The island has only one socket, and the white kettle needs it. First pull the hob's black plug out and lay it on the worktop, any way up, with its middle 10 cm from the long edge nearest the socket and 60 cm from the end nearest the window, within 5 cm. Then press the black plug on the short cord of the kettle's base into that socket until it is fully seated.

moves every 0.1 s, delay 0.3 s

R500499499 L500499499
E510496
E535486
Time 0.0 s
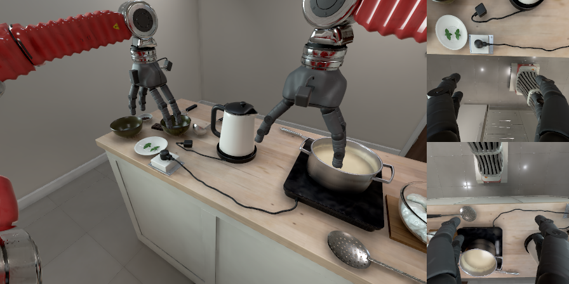C534 R543556327500600500416500555126t518426647i518574647m482574647r482426647e592509263 L459564377500600500584500445126t518574647i518426647m482426647r482574647e397521325 E533534

R499498499 E569473
E598462
E611457
E604459
E577470
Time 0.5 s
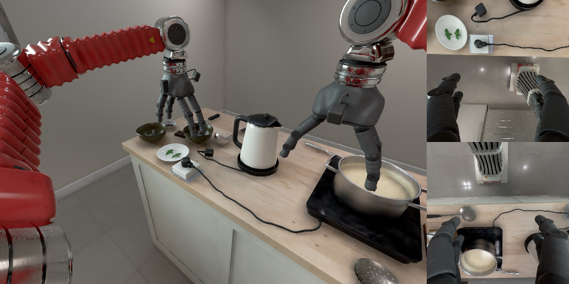C529 R565558315500600500430500572126t518426647i518574647m482574647r482426647e598512241 L493567382500600500570500428126t518574647i518426647m482426647r482574647e422523344 E546529

L499498500
hold
hold
hold
hold
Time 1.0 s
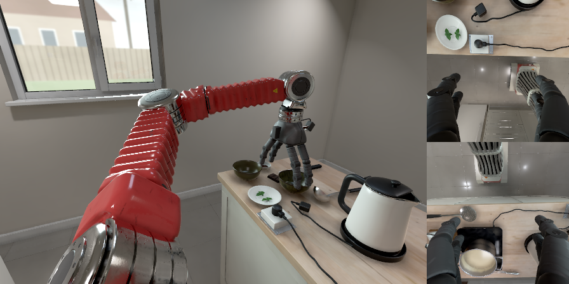C520 R595562284500600500462500593126t518426647i518574647m482574647r482426647e598516203 L554571373500600500538500407126t518574647i518426647m482426647r482574647e474527365 E568520

hold
hold
E491503
E468512
E435525
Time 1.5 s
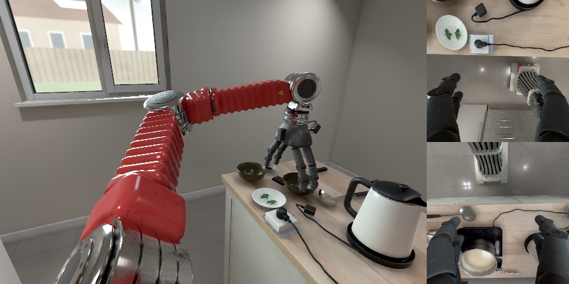C520 R595562283500600500463500593126t518426647i518574647m482574647r482426647e598516202 L555571372500600500537500407126t518574647i518426647m482426647r482574647e474527365 E568520

E405537
E390543
E394541
E419532
hold
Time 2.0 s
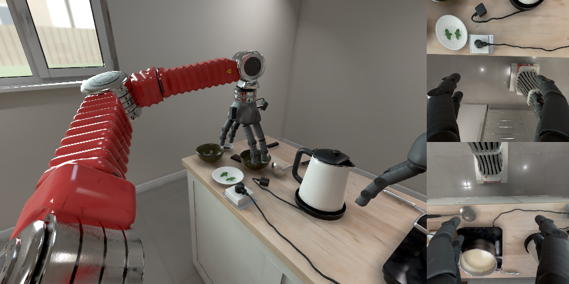C528 R570559311500600500435500576126t518426647i518574647m482574647r482426647e599512235 L503567382500600500565500424126t518574647i518426647m482426647r482574647e430524349 E549527

hold
hold
hold
hold
hold
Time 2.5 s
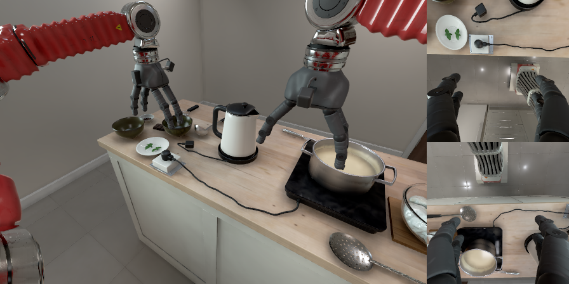C534 R543556327500600500416500555126t518426647i518574647m482574647r482426647e592509263 L459564377500600500584500445126t518574647i518426647m482426647r482574647e398521325 E533534

hold
L499503502500494500500t500497500i500503500m500503500r500497500
L498508506500487500500t500493500i500507500m500507500r500493500
L498512509500483500500t500491500i500509500m500509500r500491500
L498512510500482500500t500490500i500510500m500510500r500490500
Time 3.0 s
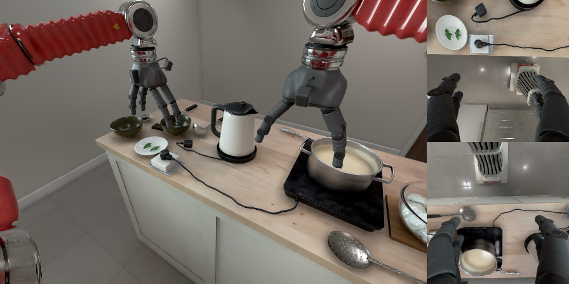C534 R543556327500600500416500555126t518426647i518574647m482574647r482426647e592509263 L459565378500600500585500448126t518573647i518427647m482427647r482573647e397521325 E533534

L498513510500481500500t500491500i500510500m500510500r500490500
L498513510501480500500t500493500i500511500m500511500r500489500
L498513509501481500500t500495500i500511500m500511500r500489500
L498513510500481500500t500495500i500511500m500511500r500489500
L498512510500481500500t500494500i500511500m500511500r500489500
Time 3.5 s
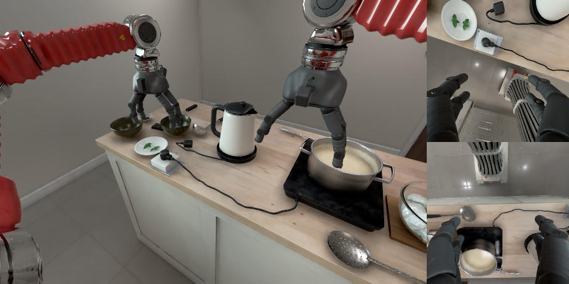C534 R543556327500600500416500555126t518426647i518574647m482574647r482426647e592509263 L458573384500600500598500482097t518558647i518444647m482444647r482556647e399522327 E533534

L498512510501480500500t500493500i500511500m500511500r500489500
L497513510501480500500t500492500i500511500m500511500r500489500
L497513510500480500500t500491500i500511500m500511500r500489500
L498513510500481500500t500491500i500505500m500505500r500495500
L498513510501481500500t500491500i500505500m500505500r500495500e503511505
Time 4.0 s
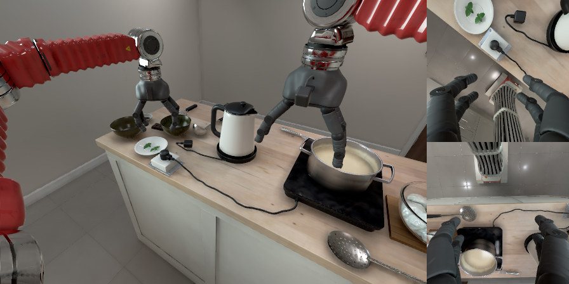C534 R543556327500600500416500555126t518426647i518574647m482574647r482426647e592509263 L457580389500600500599500514074t518549647i518459647m482459647r482541647e401524329 E533534

L498513510501481500500t500491500
L497513510500480500500t500495500
L498512510500481500500t500499500
L498513509500480500500t500495499i500508498m500508498r500492498
L498511509501481500500t500498500i500500499m500500499r500500499
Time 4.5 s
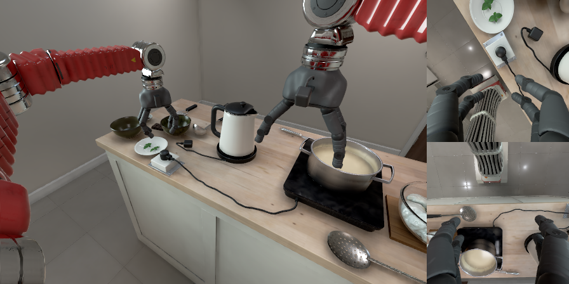C534 R543556327500600500416500555126t518426647i518574647m482574647r482426647e592509263 L456587394500600500588500548053t518535647i518467647m482467647r482533647e404527331 E533534

L498510508501481500500i500499500m500499500r500501500
L498508507501481500500
L498509506500482500500
L498515510500486500500
L497523515500492500500
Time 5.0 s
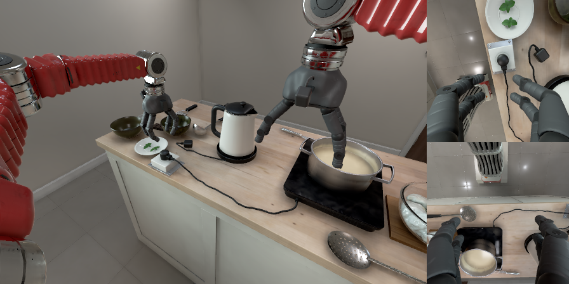C534 R543556327500600500416500555126t518426647i518574647m482574647r482426647e592509263 L455594399500600500566500575049t518533647i518468646m482468646r482532646e407529333 E533534

L497523515
L498518512
L499509506
L499503502
hold
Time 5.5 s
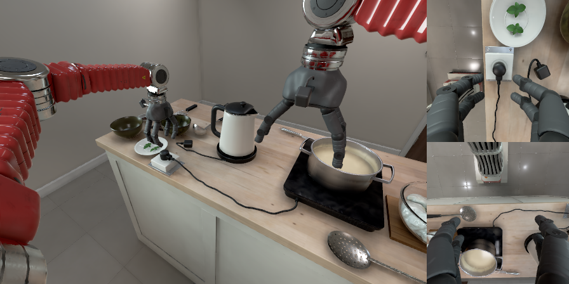C534 R543556327500600500416500555126t518426647i518574647m482574647r482426647e592509263 L454604406500600499555501584050t518533647i518468646m482468646r482532646e412532337 E533534

hold
hold
hold
hold
L499497498
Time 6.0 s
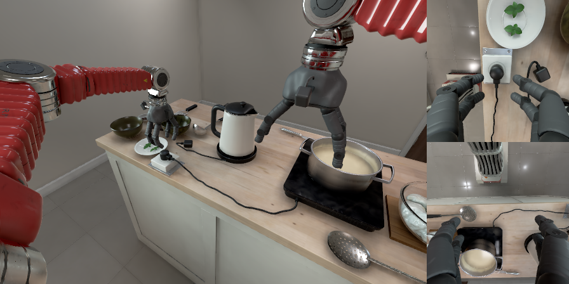C534 R543556327500600500416500555126t518426647i518574647m482574647r482426647e592509263 L454605407500600500555501583050t518533647i518468646m482468646r482532646e413533337 E533534

hold
hold
hold
L498507499t500496500i500503500m500503500r500497500e501498500
L497516499501499499500t500494500i500505500m500505500r500495500e499502500
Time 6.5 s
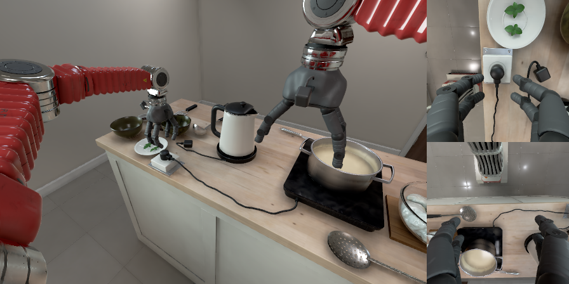C534 R543556327500600500416500555126t518426647i518574647m482574647r482426647e592509263 L454605406500600500555500583050t518533647i518468646m482468646r482532646e412532337 E533534

L497521499t500494500
L497523499t500494500i500505500m500505500r500495500
L498523499t500495500i500505500m500505500r500495500
L499521499t500499500i500501500m500501500r500499500
Re500500500 L499518499t500491497i500512497m500512497r500488497e501513502
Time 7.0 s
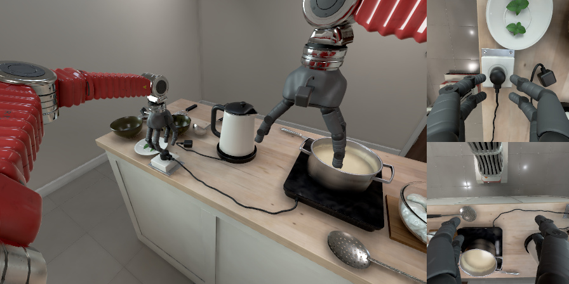C534 R543556327500600500416500555126t518426647i518574647m482574647r482426647e592509263 L453613406500600500554500584038t518527647i518472646m482472646r482528646e412534337 E533534

L499514499t500499500i500501500m500501500r500499500e501511502
L499509499t500495499i500506499m500506499r500494499e500507501
Lt500503501i500497501m500497501r500503501
L500499499500500500500i500498501m500498501r500502501
Li500497501
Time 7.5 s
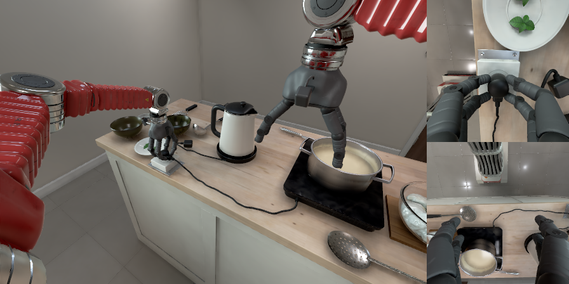C534 R543556327500600500416500555126t518426647i518574647m482574647r482426647e592509263 L453622406500600500554500584026t518521646i518479646m482479646r482521646e413539338 E533534

Lt500499501i500500501m500501501r500500501
Lt500495500i500505500m500505500r500495500
Lt500494500
Lt500499500i500506500m500505500r500495500
Li500500499m500505500r500495500
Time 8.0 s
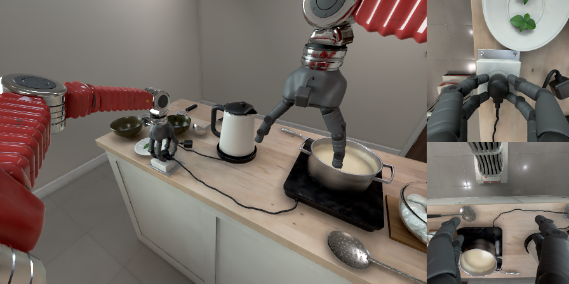C534 R543556327500600500416500555126t518426647i518574647m482574647r482426647e592509263 L453623406500600500554500584028t519522647i518478647m482479647r482521647e413539338 E533534

Li500500499m500505500r500495500
Lt500497499i500503499m500501500r500498500
Lt500483494i500522492m500519492r500481492
Lt500471487i500539480m500536479r500464479
Lt500464479i500548468m500546466r500454466
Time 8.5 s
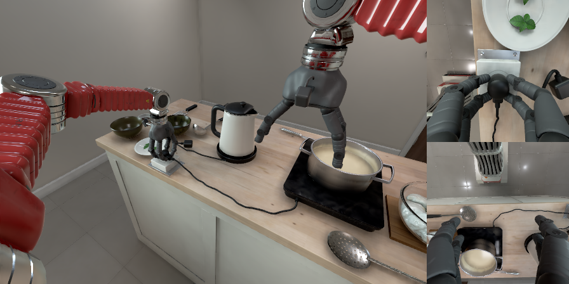C534 R543556327500600500416500555126t518426647i518574647m482574647r482426647e592509263 L453622406500600500554500584027t519522647i518479647m482484647r482517647e413539338 E533534

Lm500545467
Lt499467480i500545469
Lt499468481r500455468
Lt499468482
hold
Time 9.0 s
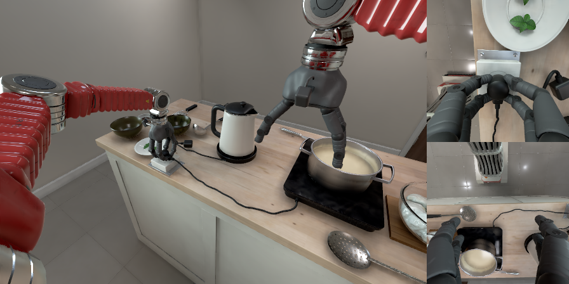C534 R543556327500600500416500555126t518426647i518574647m482574647r482426647e592509263 L452623406500600500555500584018t519517646i518483646m482486646r482515646e413539338 E533534

L500496499
L500490499
L500483499
R500498498 L501476498
L503471497
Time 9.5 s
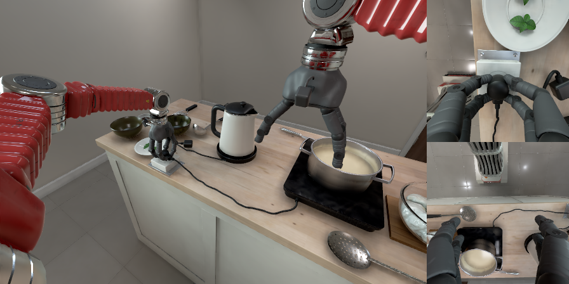C534 R543556327500600500416500555126t518426647i518574647m482574647r482426647e592509262 L452623406500600500555500584018t519517646i518483646m482486646r482515646e413539338 E533534

L507472496501502499500
L511479496501505498500
L516485496502509496500
L519493493504511494500
L523498491505514492500
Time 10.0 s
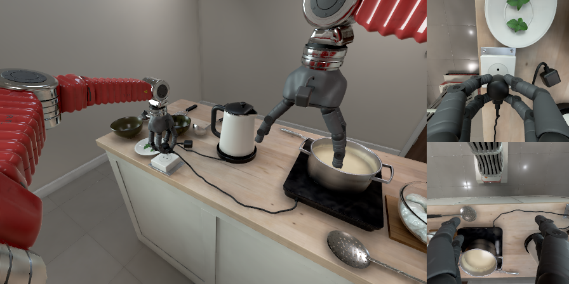C534 R543556327500600500416500555126t518426647i518574647m482574647r482426647e592509263 L455611405502600501557498582018t519517646i518483646m482486646r482515646e411536337 E533534

L524502491505516492500
L525505491505517492500
L525505491505516492500
L526504490505516491500
L525504491505516491500
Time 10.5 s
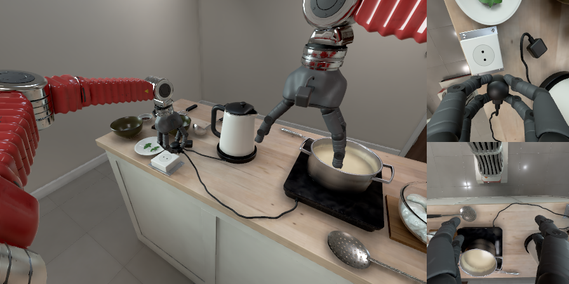C534 R543556327500600500416500555126t518426647i518574647m482574647r482426647e592509263 L467611402515599507575484564018t519517646i518483646m482486646r482515646e408537335 E533534

L525505492505517491500
L525505492505517491500
L523504492505516491500e500504501
L521505492505515492500e502502502
L518507493504513493500e504506502
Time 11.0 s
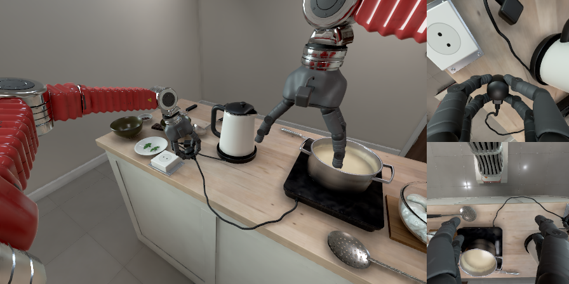C534 R543556327500600500416500555126t518426647i518574647m482574647r482426647e592509263 L482615398532594509587467537018t519517646i518483646m482486646r482515646e407540335 E533534

L516511494503511494500e503508502
L513516495502508496500
L510519496502505497500
L508518497501503498500
L505517497501503498500
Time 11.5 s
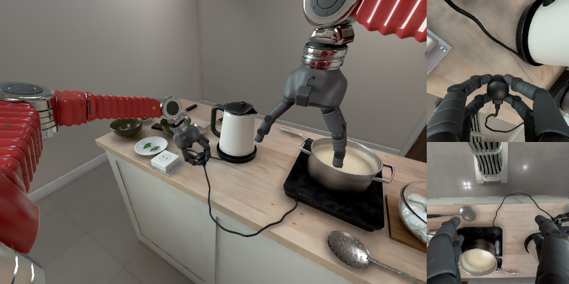C534 R543555327500600500416500555126t518426647i518574647m482574647r482426647e592509263 L491619394544589506588455515018t519517646i518483646m482486646r482515646e409542336 E533534

L503510498
hold
hold
L499498499
Lt499475487i500537479m500536478r500465479
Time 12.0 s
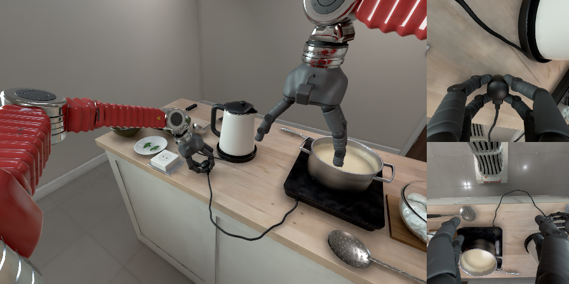C534 R543555327500600500416500555126t518426647i518574647m482574647r482426647e592509263 L494627394547588505588453511018t519517646i518483646m482486646r482515646e411546337 E533534

Lt500491497i500514495m500514495r500486495
Lt500501500i500500501m500500501r500500501
Li500499500m500499500r500501500
Lt500500499
L500499499t500500499i500500499m500500499r500500499
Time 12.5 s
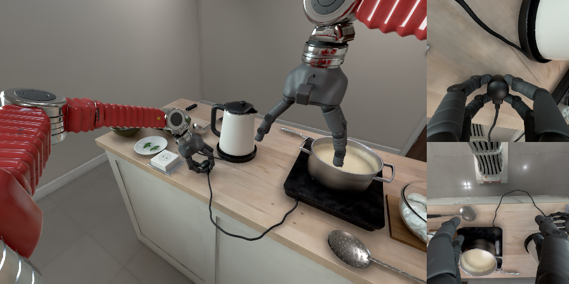C534 R543555327500600500416500555126t518426647i518574647m482574647r482426647e592509263 L494627394547588505588453511021t519518646i518481647m482484647r482516647e411546337 E533534

Lt500502499i500499499m500499499r500502499
Lt500507500i500494499m500492499r500509500
Lt499511501i500489500m500486500r500513501
Lt499512501i500488500m500484500r500514501
Lt499511500i500488500m500487500r500512500
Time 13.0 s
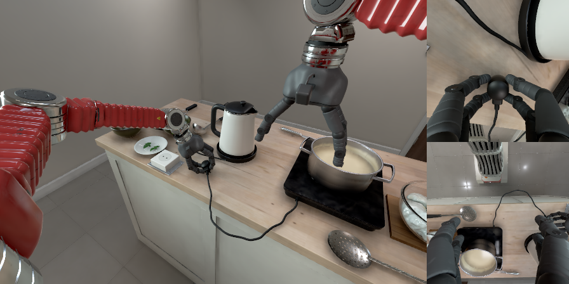C534 R543555327500600500416500555126t518426647i518574647m482574647r482426647e592509263 L494627394547588505587453511028t519522645i518479646m482481646r482519646e411546337 E533534

Lt500507500i500492500m500492500r500509500
Lt500503500r500505500
hold
hold
hold
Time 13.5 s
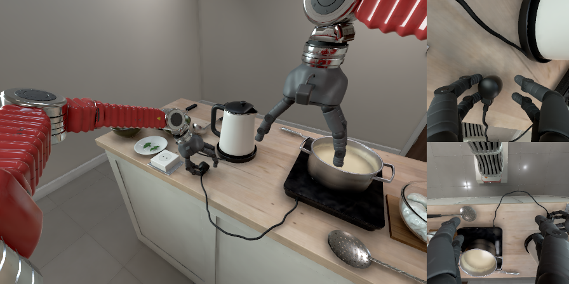C534 R543555327500600500416500555126t518426647i518574647m482574647r482426647e592509263 L494627394547588505587453511057t518537646i518464646m482464646r482536647e411546337 E533534

L494493499
L489488498
L486485498
L486484497500501500500
L487483498500505502500
L488481499500510504500
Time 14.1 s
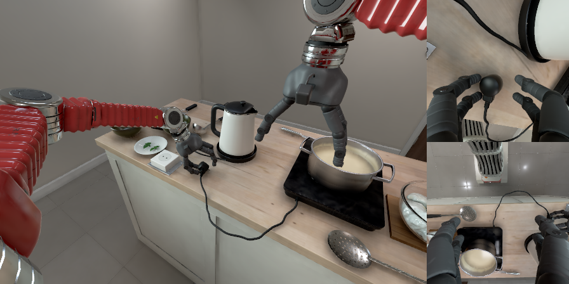C534 R543555327500600500416500555126t518426647i518574647m482574647r482426647e592509263 L491624393547588506587453511058t518537646i518463646m482463646r482536647e408545335 E533534

L488474501500517508500
L488468503500525511500
L490473508501528512500
L492480514503530512500e530489514
L493488519505531512500e535489515
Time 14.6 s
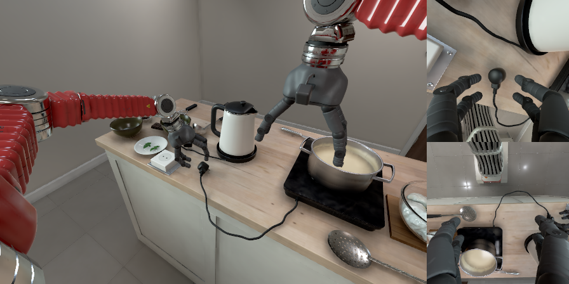C534 R543555327500600500416500555126t518426647i518574647m482574647r482426647e592509263 L485614393540592498591460494058t518537646i518463646m482463646r482537647e408541335 E533534

L495492522506530512500
L495495523506530512500
L495496524506529511500
L495496524509530509500
L495496523511530508500
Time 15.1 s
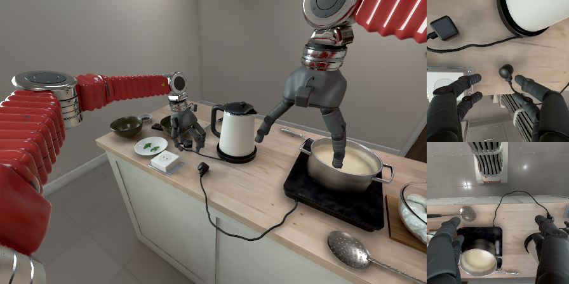C534 R543556327500600500416500555126t518426647i518574647m482574647r482426647e592509263 L480607402516598489581481444058t518537646i518463646m482463646r482537647e425538343 E533534

L494496521512530507500
L494497521512530506500
L495499521511529505500
L495502521510526505500
L493508523509520504500
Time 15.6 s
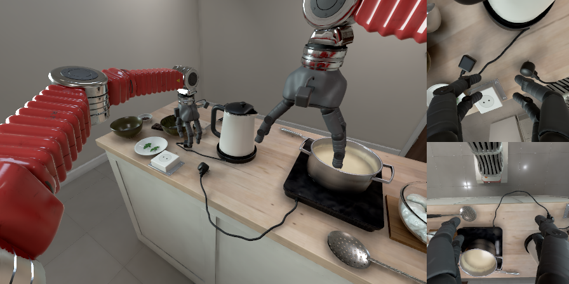C534 R543556327500600500416500555126t518426647i518574647m482574647r482426647e592509263 L477606415498600503541503409058t518537646i518463646m482463646r482537647e434537345 E533534

L492513525507514502500
L493514522504509500500
L495511517503506500500
L498506508502504500500
L499501502
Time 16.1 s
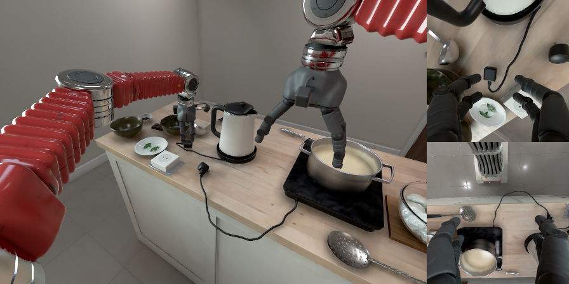C534 R543556327500600500416500555126t518426647i518574647m482574647r482426647e592509263 L474611428496598519504519402058t518537646i518463646m482463646r482537647e438541345 E533534

hold
hold
hold
L499504502t500497500i500503500m500503500r500496500
L499509504499499500500t500495500i500505500m500505500r500495500
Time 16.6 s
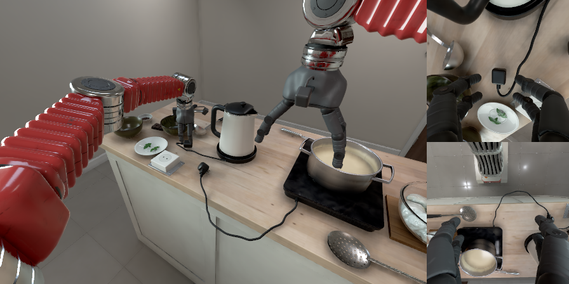C534 R543556327500600500416500555126t518426647i518574647m482574647r482426647e592509263 L473613431497598521500521402058t518537646i518463646m482463646r482537647e439543346 E533534

L499512505498499500500r500495500
L499510505498499500500t500497500i500505500m500505500r500495499
L499506503t500487497i500519496m500519496r500480495
L500501501t500499500i500501500m500501500r500499500
Li500497501r500504501
L500499499
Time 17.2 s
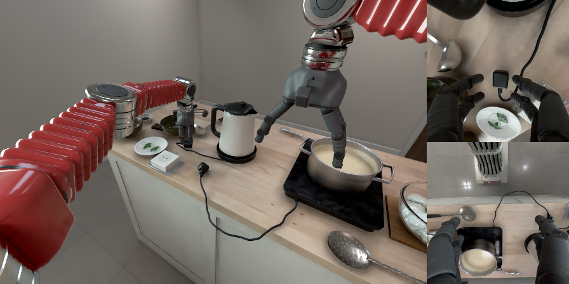C534 R543556327500600500416500555126t518426647i518574647m482574647r482426647e592509263 L473619433497598518501518402047t518531646i518469646m482469646r482530646e447547346 E533534

hold
hold
L499503498
L499509498
L499512498
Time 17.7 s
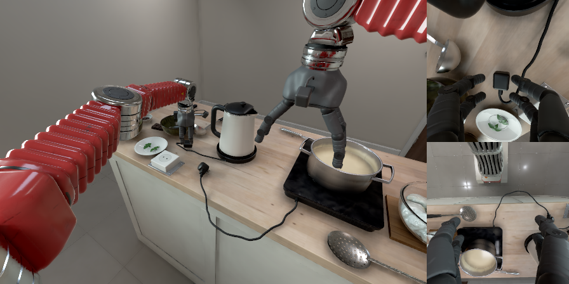C534 R543556327500600500416500555126t518426647i518574647m482574647r482426647e592509263 L473619434497598518501518402045t518531646i518470647m482470646r482530646e448548346 E533534

L500511499
L500510499
L500509499
L499505499
hold
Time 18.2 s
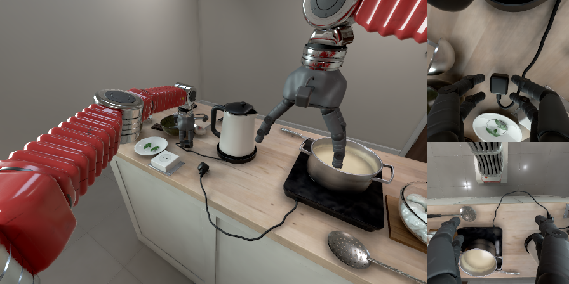C534 R543556327500600500416500555126t518426647i518574647m482574647r482426647e592509263 L473624433497598518501518402045t518531646i518469647m482469646r482530646e449551346 E533534

hold
hold
L497499499500499494500
L494500499499498488500
L491501498499497485500
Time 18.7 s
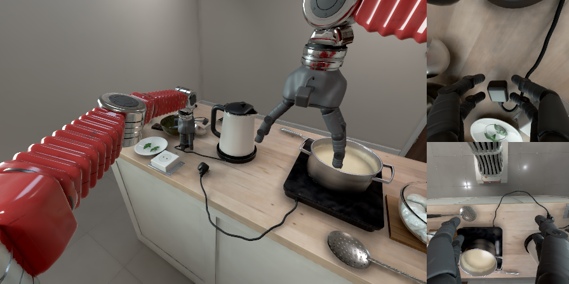C534 R543556327500600500416500555126t518426647i518574647m482574647r482426647e592509263 L473627433497598518501519402045t518531646i518469647m482469646r482530646e449552346 E533534

L491501498499497484500
L492500499500498483500
L492500499500498483500
L492500499500498484500
L494500498500498487500
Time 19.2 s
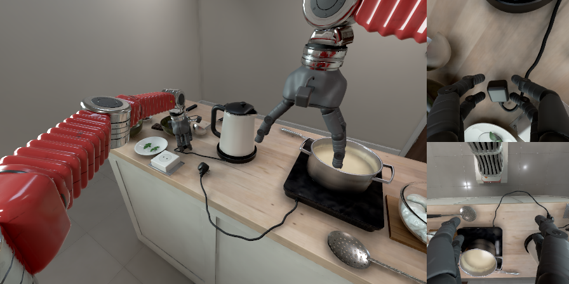C534 R543556327500600500416500555126t518426647i518574647m482574647r482426647e592509263 L470627433518597517509516402045t518531646i518469647m482469646r482530646e437554345 E533534

L496500499500499492500
L498499499
L500499499500500499500
hold
hold
